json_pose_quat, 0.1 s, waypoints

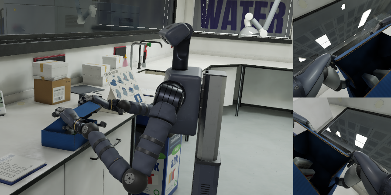R 548 -140 134, 80 29 -52, 46 26 85, 47, tips 16 16 125, 21 78 126, 4 78 125, -12 79 122, -27 81 109. L 569 82 134, 73 -43 -53, -44 29 -85, 47, tips 16 -16 124, 21 -78 125, 4 -78 125, -12 -78 122, -27 -81 109. Base. Camera -36 1468 622, 15 -96 -23, -98 -17 6
{"right": {"position": [0.548, -0.140, 0.134], "rotation": [0.296, 0.470, 0.735, 0.389], "gripper": 0.047, "thumb": [0.016, 0.016, 0.125], "index": [0.021, 0.078, 0.126], "middle": [0.004, 0.078, 0.125], "ring": [-0.012, 0.079, 0.122], "little": [-0.027, 0.081, 0.109]}, "left": {"position": [0.569, 0.082, 0.134], "rotation": [0.247, -0.426, 0.764, -0.418], "gripper": 0.047, "thumb": [0.016, -0.016, 0.124], "index": [0.021, -0.078, 0.125], "middle": [0.004, -0.078, 0.125], "ring": [-0.012, -0.078, 0.122], "little": [-0.027, -0.081, 0.109]}, "base": [0.000, 0.000, 0.000]}

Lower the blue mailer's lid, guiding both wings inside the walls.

{"right": {"position": [0.545, -0.142, 0.126], "rotation": [0.325, 0.458, 0.724, 0.400], "thumb": [0.016, 0.016, 0.124], "index": [0.021, 0.079, 0.125], "middle": [0.004, 0.079, 0.125]}, "left": {"position": [0.567, 0.085, 0.127], "rotation": [0.269, -0.414, 0.755, -0.432], "gripper": 0.046, "thumb": [0.016, -0.016, 0.125], "index": [0.021, -0.078, 0.126], "middle": [0.004, -0.078, 0.126], "ring": [-0.012, -0.079, 0.122], "little": [-0.027, -0.082, 0.109]}}
